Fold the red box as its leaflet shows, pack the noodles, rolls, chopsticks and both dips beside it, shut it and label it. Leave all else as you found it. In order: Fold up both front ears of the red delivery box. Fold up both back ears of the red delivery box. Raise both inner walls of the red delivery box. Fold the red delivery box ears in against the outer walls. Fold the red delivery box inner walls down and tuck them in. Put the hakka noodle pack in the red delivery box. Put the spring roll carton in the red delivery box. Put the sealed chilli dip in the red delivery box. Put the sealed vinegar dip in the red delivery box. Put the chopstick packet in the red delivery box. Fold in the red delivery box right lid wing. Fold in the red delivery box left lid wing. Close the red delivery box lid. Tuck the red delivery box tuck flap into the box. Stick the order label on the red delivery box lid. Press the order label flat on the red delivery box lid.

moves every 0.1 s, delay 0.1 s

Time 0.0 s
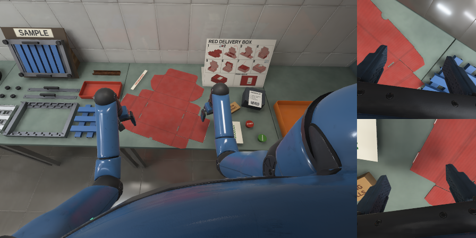C561 R544703366500600500405500468094e545650286 L431681340500600500405500468094e439646264 E482561

hold
R492497488 L498502489501501500500
R480494469500501501500 L496506472503501500500
R472492457500502501500 L494509461504502499500
R470491454500502501500 L493509458502502499500
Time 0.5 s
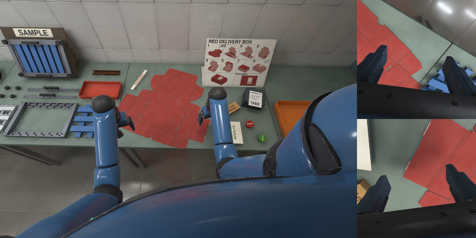C561 R536701354499600500405499470094e544652275 L429683329501600504405502470094e440650251 E482561

R470491454500502501500 L493509459499502499500
R471492456499502501500 L493509460497502499500
R471493457499502501500 L494510462497502499500
R471493457499502502500 L494510462498502499500
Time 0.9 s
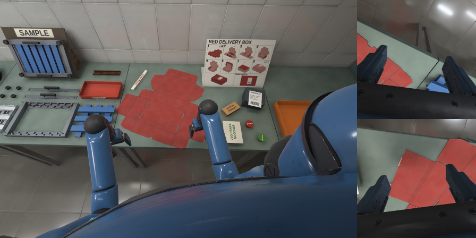C561 R523697335498600500404498473094e547653259 L427688312502600501404503473094e442653236 E482561

R471492455499502502500 L493509460499502499500
R471491454499502501500 L493509459500502499500
R474492460499502501500 L494508464
R480495471 L496506474500501500500
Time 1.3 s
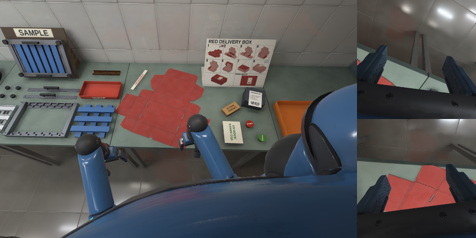C561 R511693316497600500403497476094e554652250 L424691295504600501403504476094e446653221 E482561

R488497483499501502500 L498504486500501500500
L499502495
hold
R499500501500500500500
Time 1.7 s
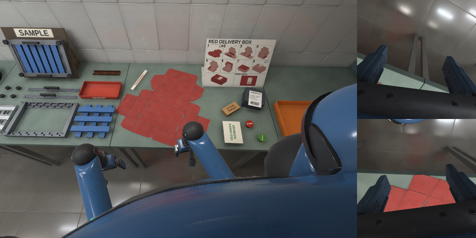C561 R508693311496600499403495477094e556652248 L423693290504600501403504477094e448652217 E482561

hold
hold
B502502496
B507509486
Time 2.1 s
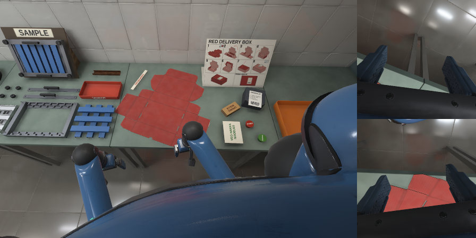C561 R508692311496600499403496477094e556652249 L423692291504600501403504477094e448652217 E482561

B515517473
B522524460
R496501502 B529531449
B534537440
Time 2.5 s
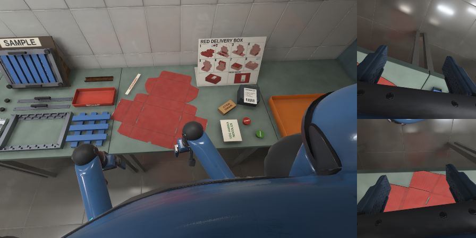C561 R508693311496600499403495477094e555652249 L423692291504600501403504477094e447652218 E482561

B538540434
B540541429
B541542427
B541542428
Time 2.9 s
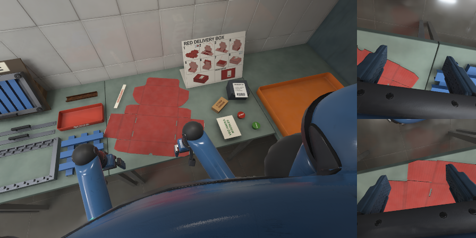C561 R508693311496600499403496477094e556652249 L423693291504600501403504477094e448652217 E482561

B539540432
B535536438
B529531447
B523525458
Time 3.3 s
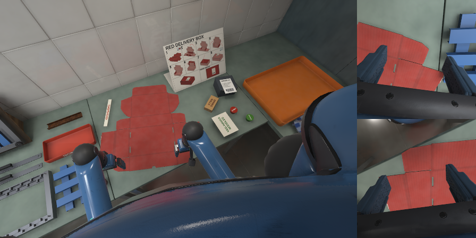C561 R509693311496600499403496477094e557651248 L424693290505600501403505477094e449652217 E482561

B516518470
B509510483
hold
hold
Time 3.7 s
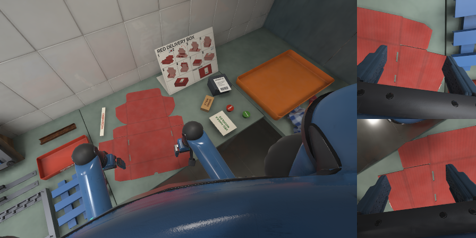C561 R509693311496600499403496477094e557651248 L423693290504600501403504477094e448652217 E482561

hold
hold
hold
hold
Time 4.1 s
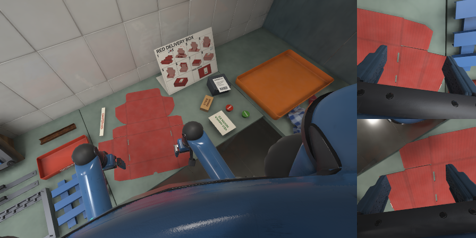C561 R508693311496600499403496477094e556652248 L423693291504600501403504477094e447652217 E482561

hold
hold
hold
E506500
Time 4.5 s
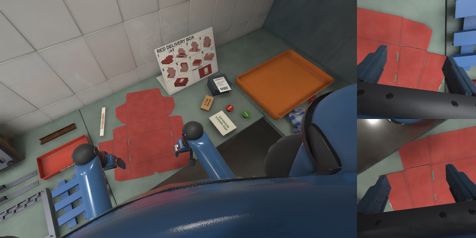C561 R508693311496600499403496477094e556652248 L423693291504600501403504477094e448652217 E482561

E525500
E546500
E555500
E543500
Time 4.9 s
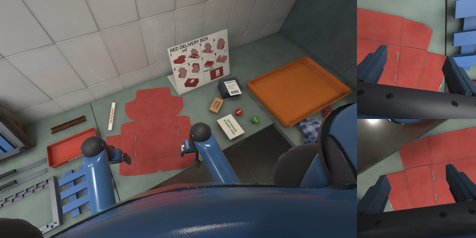C561 R520693309496600500400496492094e558652239 L433693301504600500400504492094e446652225 E491561

hold
hold
hold
hold
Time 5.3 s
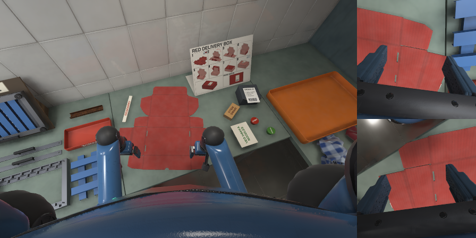C561 R526693307496600500400496500094e558652234 L439693307504600500400504500094e445652229 E495561

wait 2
R500521501 L501521501
R500542502 L501542502
R501548502 L501549503
R501546502 L501546503
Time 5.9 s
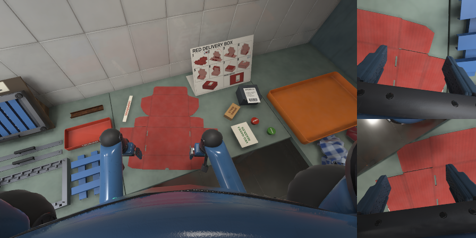C561 R526705307496600500400496500094e558651233 L439705308504600500400504500094e445652229 E495561

R500538502 L501538502
R500527501 L501527501
R500514501 L500513500
L500503500
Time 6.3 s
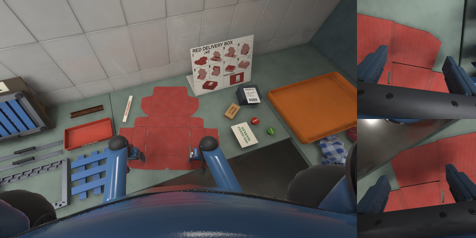C561 R526720308496600500400496500094e558652234 L439720308504600500400504500094e445652229 E495561

hold
hold
L500500500
R500502500 L500502500
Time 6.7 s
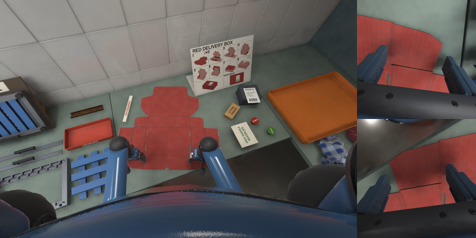C561 R526720308496600500400496500094e558652234 L439720308504600500400504500094e445652229 E495561

R500504500 L500504500
R500504500 L500504500
R500504500 L500504500
R500504499 L500504500
